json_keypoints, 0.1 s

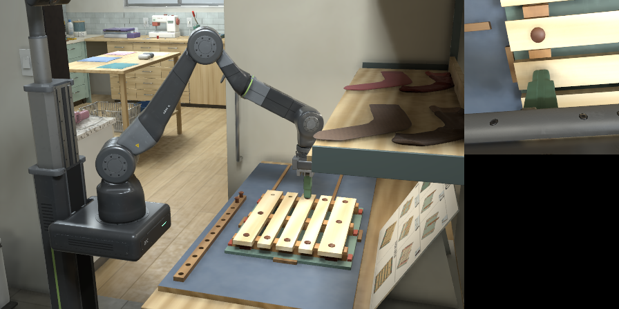R 614 134 70, 1 0 -100, -1 -100 0, 0. Base. Camera 858 -1387 685, -29 91 -30, 96 30 -2
{"arm": {"points": [613.2, 134.4, 189.6, 614.4, 144.4, 69.6, 614.2, 124.4, 69.6]}, "base": [0.0, 0.0, 0.000]}

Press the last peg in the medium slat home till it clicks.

{"arm": {"points": [614.1, 134.3, 188.7, 613.8, 144.3, 68.6, 613.7, 123.8, 68.7]}, "base": [0.1, 0.0, 0.000]}
